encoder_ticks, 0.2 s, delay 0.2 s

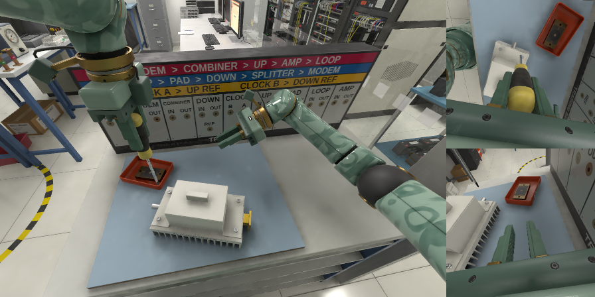R joints 64 26 -47 71 -98 90 86, 566 -56 128, -9 88 -46, 100 10 -1, 20. L joints 144 25 -122 103 156 -91 170, 444 117 266, -2 1 -100, 99 -14 -2, 29. Torso joints 304. Base. Head -7 44. Camera 162 -11 493, 71 -9 -70, -12 -99 0
2776,2344,1517,2861,936,3068,3025,20,3686,2337,663,3224,3821,1018,3980,29,304,0,0,2048,1967,2550

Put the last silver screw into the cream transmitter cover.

2775,2344,1518,2862,937,3068,3025,20,3644,2309,679,3217,3779,1050,3950,0,304,0,0,2048,1967,2550
